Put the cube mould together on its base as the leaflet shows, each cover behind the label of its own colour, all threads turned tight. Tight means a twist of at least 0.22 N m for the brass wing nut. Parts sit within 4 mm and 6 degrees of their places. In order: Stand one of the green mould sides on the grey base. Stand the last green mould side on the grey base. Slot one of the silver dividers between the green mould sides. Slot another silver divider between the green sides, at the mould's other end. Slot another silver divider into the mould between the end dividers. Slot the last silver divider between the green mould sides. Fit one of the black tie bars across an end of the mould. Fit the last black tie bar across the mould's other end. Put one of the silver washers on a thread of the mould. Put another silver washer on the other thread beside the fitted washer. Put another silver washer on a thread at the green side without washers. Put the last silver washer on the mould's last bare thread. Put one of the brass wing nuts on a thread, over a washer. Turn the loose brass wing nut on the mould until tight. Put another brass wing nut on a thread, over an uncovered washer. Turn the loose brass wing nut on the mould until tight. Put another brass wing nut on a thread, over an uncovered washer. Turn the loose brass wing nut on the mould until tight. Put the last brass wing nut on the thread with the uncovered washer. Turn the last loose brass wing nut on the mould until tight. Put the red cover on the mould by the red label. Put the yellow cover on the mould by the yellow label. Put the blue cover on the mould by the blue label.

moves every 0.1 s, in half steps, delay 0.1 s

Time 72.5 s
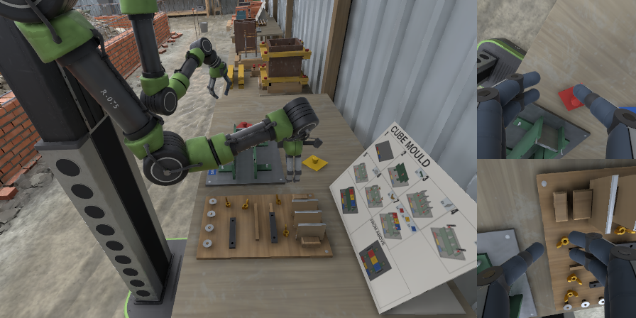C537 R537633396500599489498489401029t500476646i512523647m488523646e453585366 L472621546500600500588500548039t500529645i512473647m488472647e423590462

R536506400
R524508429
R512506463
R503502484
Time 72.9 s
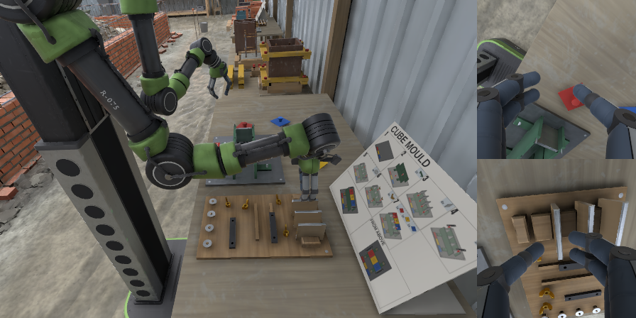C537 R542635382500599489499489401029t500476646i512523647m488523646e456584363 L472621546500600500588500548039t500529645i512473647m488472647e423590462

hold
hold
hold
hold
hold
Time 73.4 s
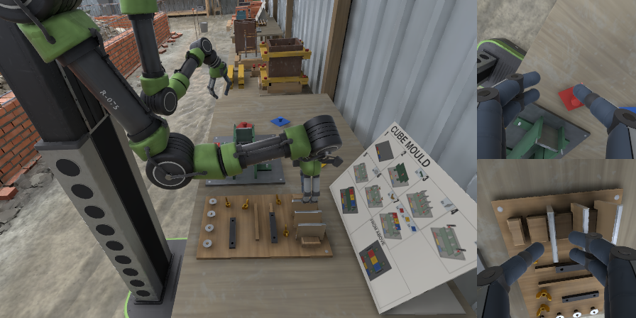C537 R542635382500599489499489401029t500476646i512523647m488523646e456584363 L472621546500600500588500548039t500529645i512473647m488472647e423590462

hold
R498500500
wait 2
R498516500502502498500t500506500i500495500m500495500
R500532500
R498540500t500506500i500495500
R498532500t500506500i500495500m500495500
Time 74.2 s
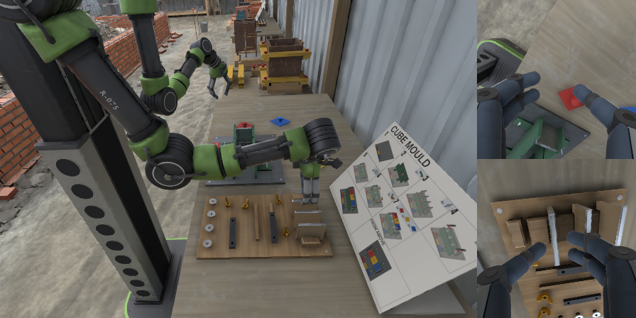C537 R543637382500599490498490401022t500480646i512520647m488520647e456584363 L472621546500600500588500548039t500529645i512473647m488472647e423590462

R498520500t500506500i500495500m500495500
Rt500506500i500495500m500495500
Rt500506500i500495500m500495500
Rt500506500i500495500m500495500
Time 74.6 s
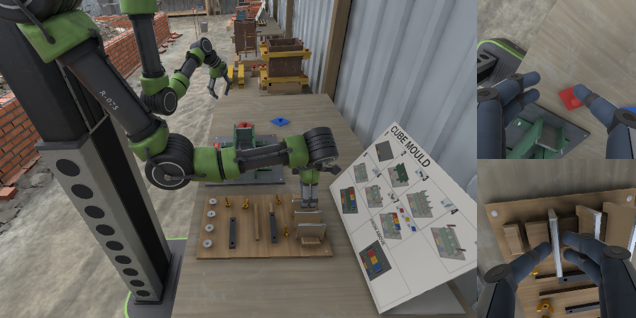C537 R543642382500599490498490401009t500488646i512514647m488514647e456584363 L472621546500600500588500548039t500529645i512473647m488472647e423590462

Rt500506500i500495500m500495500
Rt500506497i500496498m500496498
Rt500517490i500487494m500487494
R498498498t500527482i500478489m500479489
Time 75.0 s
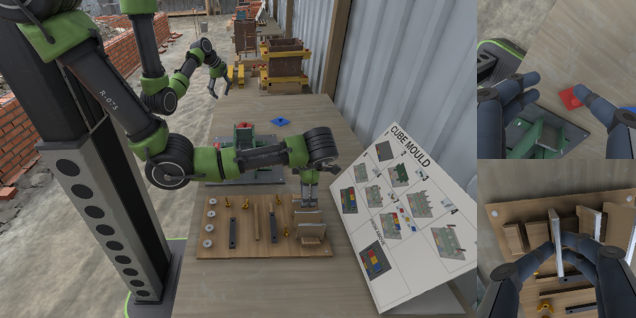C537 R543642382500599490498490401004t500490646i512512647m488512647e456584363 L472621546500600500588500548039t500529645i512473647m488472647e423590462

R498488500t500530480i500476487m500476487
R498476500i500475487
R498458500t500528482m500476487
R498442500
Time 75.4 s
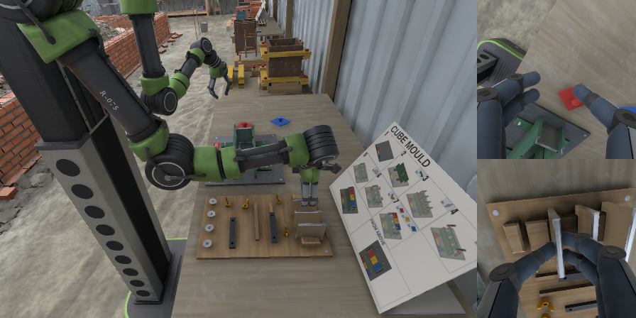C537 R543640382500599490498490401001t500493644i512511646m488511646e456585363 L472621546500600500588500548039t500529645i512473647m488472647e423590462

R498428500
R498428500
R498448500
hold
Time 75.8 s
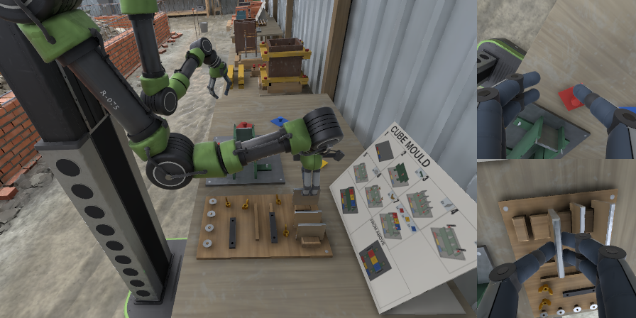C537 R543628382501599490498490401001t500493644i512511646m488511646e457584363 L472621546500600500588500548039t500529645i512473647m488472647e423590462

hold
R498496498
hold
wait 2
R472492528
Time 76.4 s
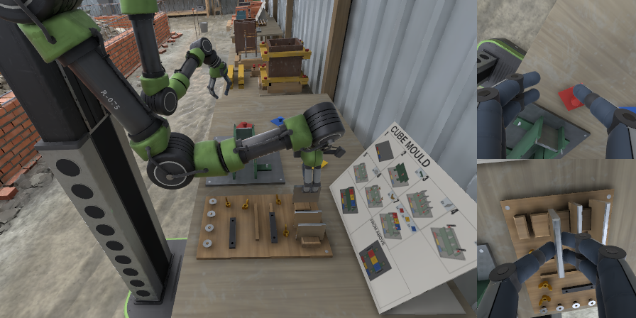C537 R543627382500599490498490401001t500493644i512511646m488511646e457584363 L472621546500600500588500548039t500529645i512473647m488472647e423590462

R446486561498500498500
R420480593
R408476607
R401476612500502498500
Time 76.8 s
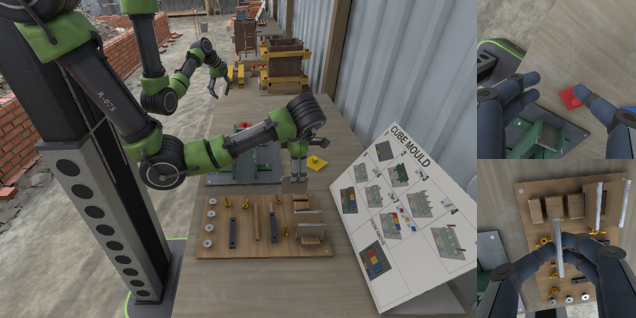C537 R531624396501599489497489401001t500493644i512511646m488511646e448587366 L472621546500600500588500548039t500529645i512473647m488472647e423590462

R399478614500502498500
R401478614
R401478614500500500500
R403478611500500500500t500527483
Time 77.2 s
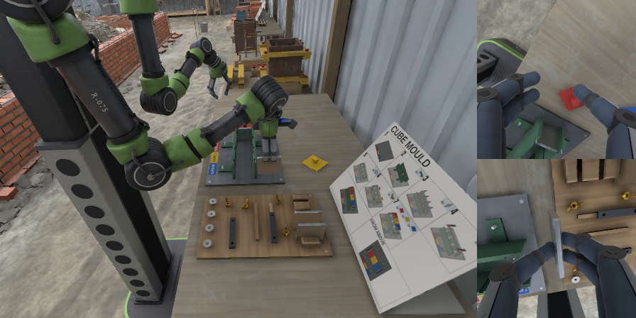C537 R515621414503599488496488401001t500493644i512511646m488511646e440589367 L472621546500600500588500548039t500529645i512473647m488472647e423590462

R408480605500502498500
R423488586
R442500565
R464518538
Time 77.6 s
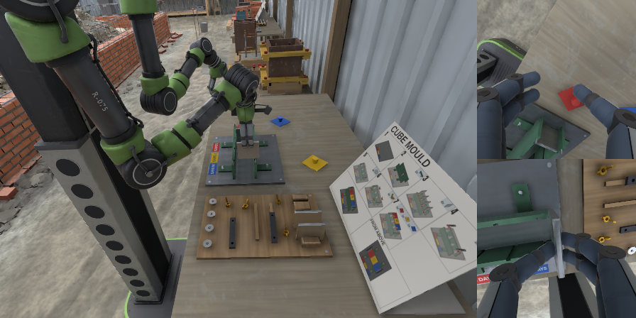C537 R499619433503599487496488401001t500492644i512511646m488511646e434589369 L472621547500600500588500548039t500529645i512473647m488472647e423590462

R481530519
R492524506
R496510500500500500500
hold
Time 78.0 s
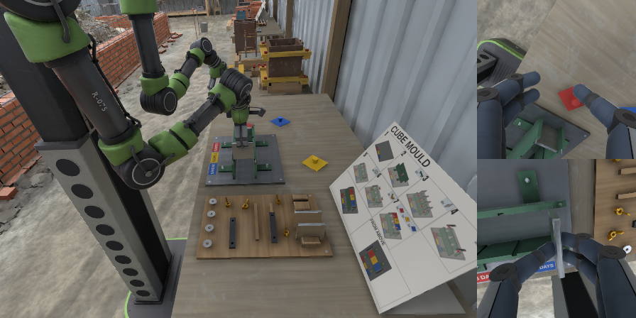C537 R497623436503599488496488401001t500492644i512511646m488511646e433589369 L472621547500600500588500548039t500529645i512473647m488472647e423590462

hold
hold
R498498498
R498504498
R498512498502500504500
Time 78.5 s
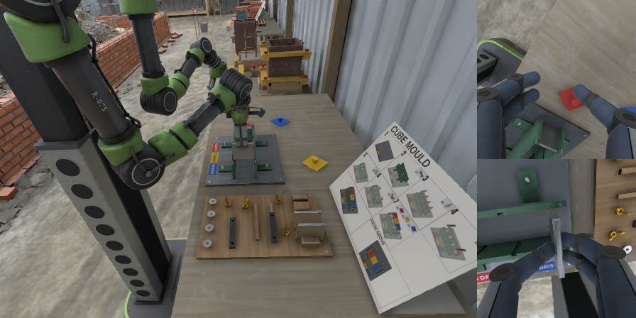C537 R497624436503599487496488401001t500492644i512511646m488511646e433589369 L472621547500600500588500548039t500529645i512473647m488472647e423590462

R498528498
R498546498
R496568496
R498576498500500500500
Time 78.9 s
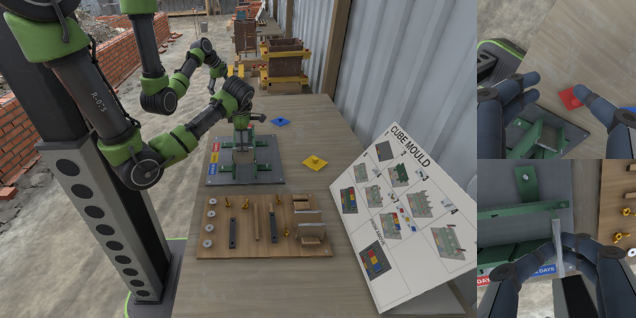C537 R497632436501599488496488401001t500492644i512511646m488511646e432589368 L472621547500600500588500548039t500529645i512473647m488472647e423590462

R498572498
R496556498
R496534498
R496516498t500527484i500475486m500475487
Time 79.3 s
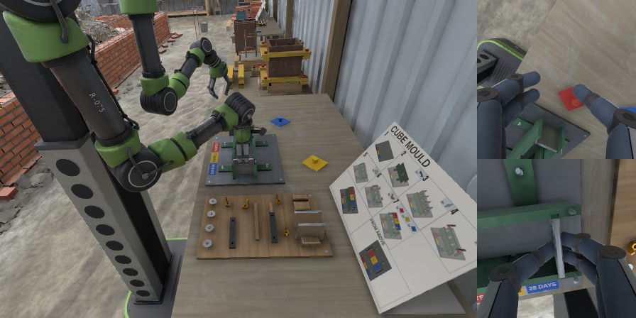C537 R497643436501599488496488401001t500492644i512511646m488511646e432590367 L472621547500600500588500548039t500529645i512473647m488472647e423590462

hold
hold
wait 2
Rt500514493i500487494m500487494
Rt500499500i500499500m500499500
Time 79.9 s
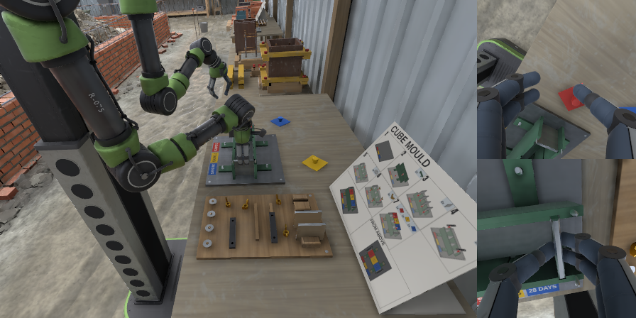C537 R497643436501599488496488401003t500492645i512511646m488512646e432590367 L472621546500600500588500548039t500529645i512473647m488472647e423590462

R496502498t500498500i500501500m500501500
R496498498t500498500i500502500m500502500
R498474496t500497500i500504500m500504500
R500450494t500491500i500508500m500508500
R507438486t500486500i500510500m500510500
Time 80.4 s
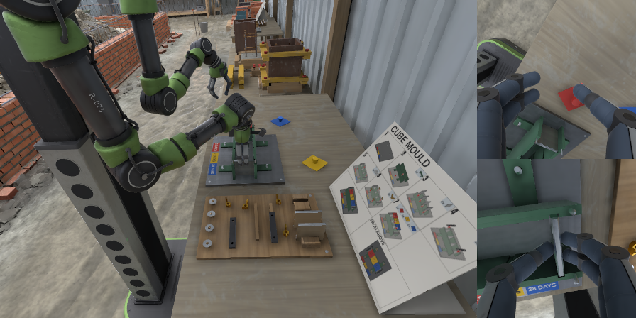C537 R497641435501599488496488401009t500488645i512514646m488514646e432590367 L472621547500600500588500548039t500529645i512473647m488472647e423590462

R514442473t500489500i500507500m500507500
R529452452
R546462431
R561474409
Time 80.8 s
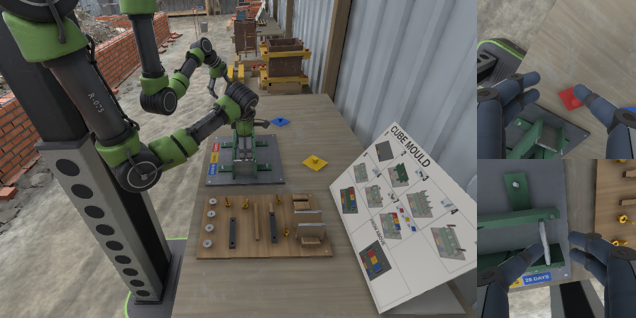C537 R501631430501599488496488401029t500476645i512522646m488522646e432590367 L472621547500600500588500548039t500529645i512473647m488472647e423590462

R572484394500498500500
R577496384
R577504382500498502500
R577510382
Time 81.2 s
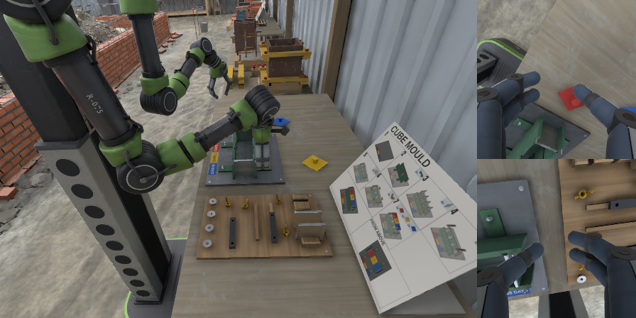C537 R516629409501599489497489401029t500476645i512522646m488522646e437589365 L472621546500600500588500548039t500529645i512473647m488472647e423590462

R577512382500500500500
R577514382
R577514382500498500500
R575514386
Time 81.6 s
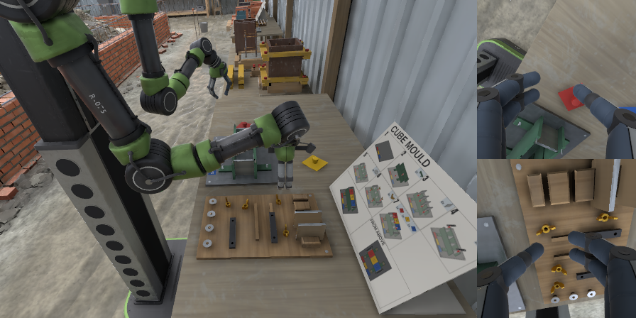C537 R530631388500599489497489401029t500476645i512522646m488522646e445588363 L472621546500600500588500548039t500529645i512473647m488472647e423590462

R570516394
R553516417
R535514442
R518508471
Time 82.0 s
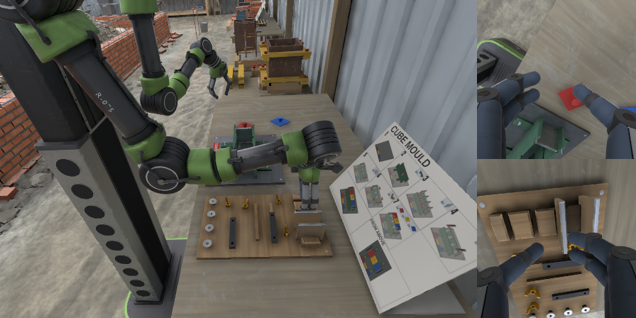C537 R541634373500599490498490401029t500476645i512522646m488522646e454585361 L472621546500600500588500548039t500529645i512473647m488472647e423590462

R507502488
hold
hold
hold
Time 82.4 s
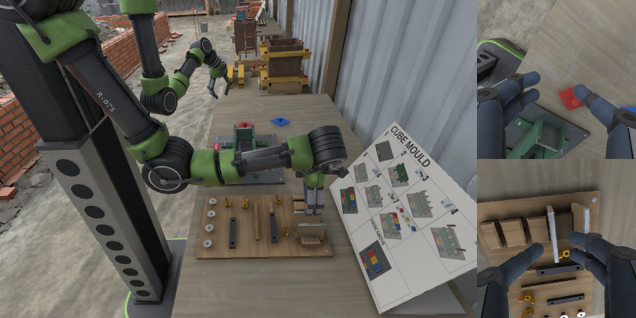C537 R542635371500599489498489401029t500476645i512522646m488522646e456585360 L472621546500600500588500548039t500529645i512473647m488472647e423590462

R498518500t500504500i500496500m500496500
R498534500500500498500
R498540500i500496500m500496500
R498532500t500504500i500496500m500496500
R498518498i500496500m500496500
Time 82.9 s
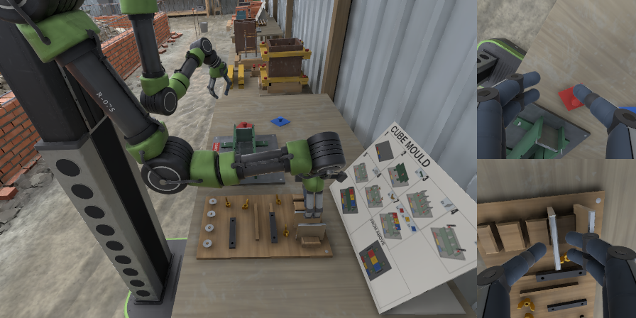C537 R542640371500599489498489401022t500480645i512519646m488519646e455585360 L472621546500600500588500548039t500529645i512473647m488472647e423590462

Rt500504500i500496500m500496500
Rt500504500i500496500m500496500
R498498500i500496500m500496500
Rt500504500i500496500m500496500
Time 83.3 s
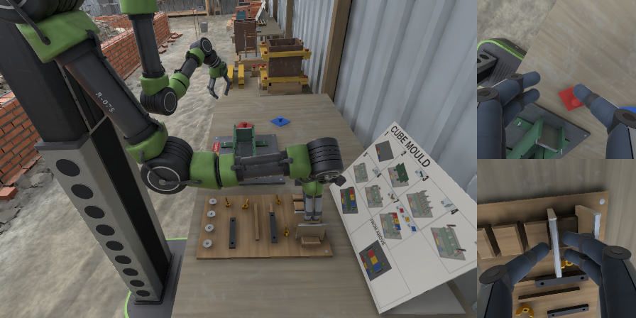C537 R542642371501599489498489401013t500484645i512514646m488514646e455585360 L472621546500600500588500548039t500529645i512473647m488472647e423590462

Rt500504500i500495500m500496500
Ri500495500m500496500
R498496500t500504500i500495500m500496500
R498490500t500499500i500501500m500495500
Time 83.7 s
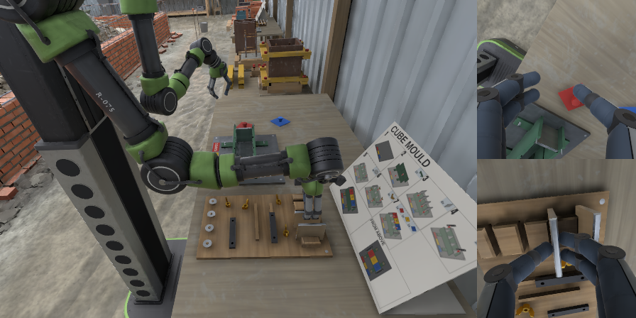C537 R542642371501599489498489401006t500487645i512510647m488511646e455585360 L472621546500600500588500548039t500529645i512473647m488472647e423590462

R498480500t500510495i500492496m500492496
R498462498t500522488i500483491m500484492
R498444498t500531481i500476487m500478487
R498430500t500529483
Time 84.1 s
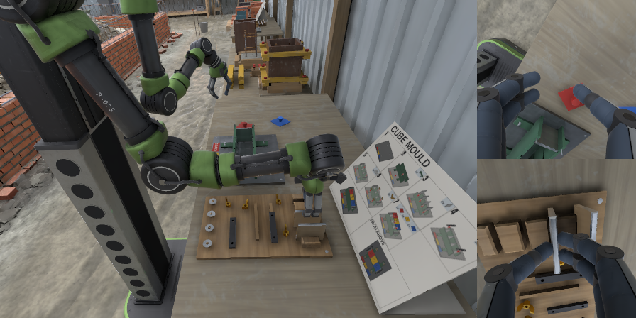C537 R542638371501599489498489401002t500489644i512509646m488508646e455585360 L472621546500600500588500548039t500529645i512473647m488472647e423590462

R498426500m500478488
R498446500t500527484
hold
hold
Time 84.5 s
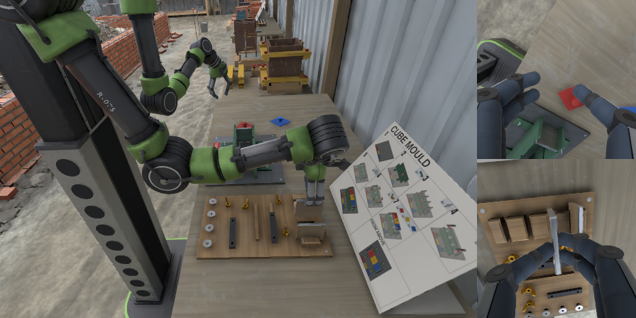C537 R542627371501599489498489401001t500490644i512509646m488508646e456584360 L472621546500600500588500548039t500529645i512473647m488472647e423590462

hold
R482492533500498500500
R462484568
R442478605
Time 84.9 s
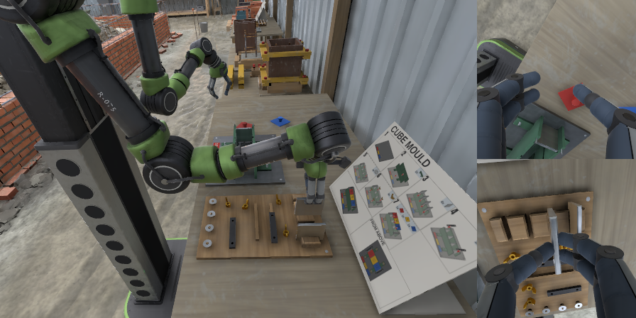C537 R542627372501599489498489401001t500490644i512509646m488508646e456585360 L472621546500600500588500548039t500529645i512473647m488472647e423590462

R433476620
R428476630500500500500
R430476630
R430476630500500500500
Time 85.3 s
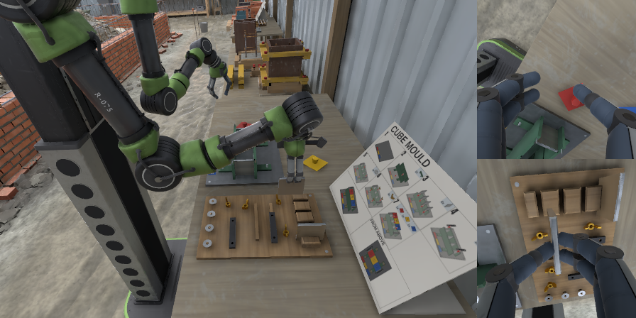C537 R529623395501599488499488401001t500490644i512509646m488508646e446587366 L472621546500600500588500548039t500529645i512473647m488472647e423590462

R430476628
R430474628500498500500
R428474628
R428474630
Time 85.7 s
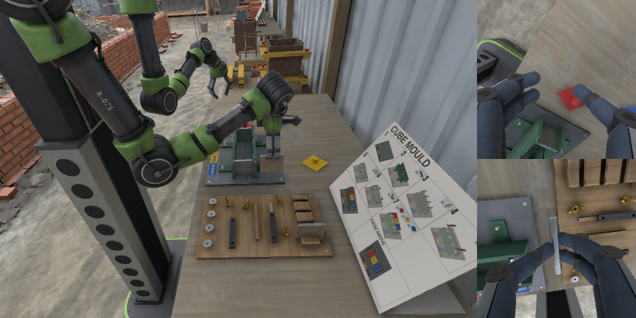C537 R517619418501599487499487401001t500490644i512509646m488508646e443588371 L472621546500600500588500548039t500529645i512473647m488472647e423590462

R428476630
R430480626
R435486618500500500500
R446500595t500526484m500477487
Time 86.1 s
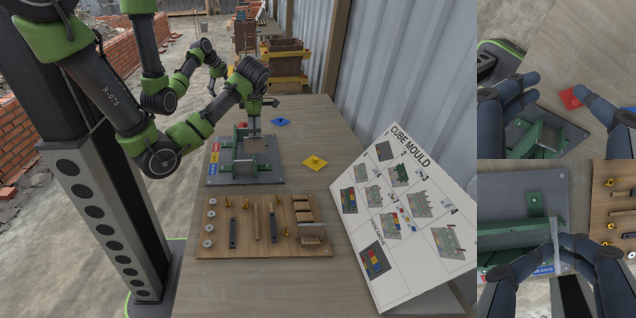C537 R504615442501599487500487401001t500490644i512509646m488508646e443586378 L472621547500600500588500548039t500529645i512473647m488472647e423590462

R460512572
R476530541
R487536521
R494528506
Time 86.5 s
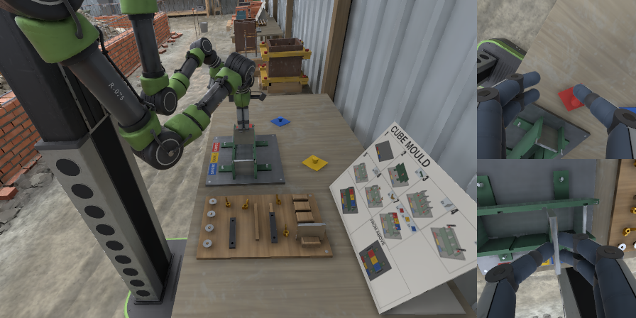C537 R498619454501599487500487401001t500490644i512509646m488508646e442586381 L472621547500600500588500548039t500529645i512473647m488472647e423590462

hold
hold
hold
R498506500
